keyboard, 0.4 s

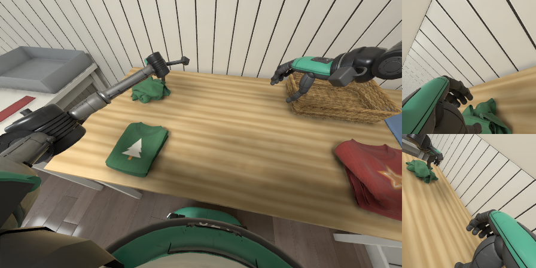R 258 278 365, -12 96 23, -44 -26 86, 61, tips 15 9 124, 21 85 125, 4 85 125, -13 86 121, -27 87 110. L -199 364 614, -18 90 40, 32 44 -84, 44, tips 15 -17 124, 21 -76 125, 4 -77 125, -13 -77 122, -27 -79 109. Base. Head 9 49. Camera 498, -1 82 57, 100 2 0

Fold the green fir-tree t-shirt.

L> a14 f10 w14 k6 e7 l2 x5 thumb 0 -2 0 index 0 1 0 middle 0 1 0 ring 0 2 0 little 0 2 0
